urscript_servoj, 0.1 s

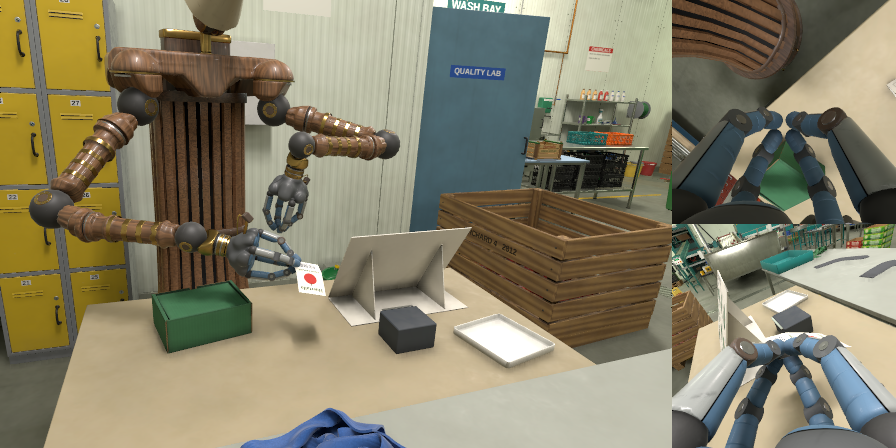R joints 55 54 -103 105 76 -12 126, 729 45 212, 50 84 -21, 33 -40 -85, 0, tips 0 -10 179, 12 0 178, 0 9 178, -12 0 179. L joints 53 78 -96 133 91 -87 -19, 436 125 223, -21 -16 -97, 13 97 -19, 14, tips 0 17 179, 16 0 179, 0 -17 179, -16 0 179. Torso joints 377. Base. Camera 1773 -441 682, -83 48 -29, 49 87 5
servoj([0.9563, 0.9480, -1.7903, 1.8311, 1.3326, -0.2009, 2.1976]) # right
rq_move(255) # right
set_thumb([0.000, -0.010, 0.179]) # right
set_index([0.012, 0.000, 0.178]) # right
set_middle([0.000, 0.009, 0.178]) # right
set_ring([-0.012, 0.000, 0.179]) # right
servoj([0.9295, 1.3624, -1.6694, 2.3128, 1.5818, -1.5194, -0.3335]) # left
rq_move(237) # left
set_thumb([0.000, 0.017, 0.179]) # left
set_index([0.016, 0.000, 0.179]) # left
set_middle([0.000, -0.017, 0.179]) # left
set_ring([-0.016, 0.000, 0.179]) # left
set_torso([0.377])
set_base([0.000, 0.000, 0.0000])

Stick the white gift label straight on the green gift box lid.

servoj([1.0471, 1.0175, -1.8370, 1.8548, 1.5730, -0.2509, 2.0422]) # right
set_thumb([0.000, 0.002, 0.172]) # right
set_index([0.000, 0.002, 0.171]) # right
set_middle([-0.002, -0.009, 0.166]) # right
set_ring([0.008, -0.001, 0.167]) # right
servoj([0.8192, 1.3460, -1.6505, 2.1818, 1.5934, -1.5124, -0.3562]) # left
rq_move(236) # left
set_ring([-0.017, 0.000, 0.179]) # left
set_base([0.000, 0.000, -0.0003])
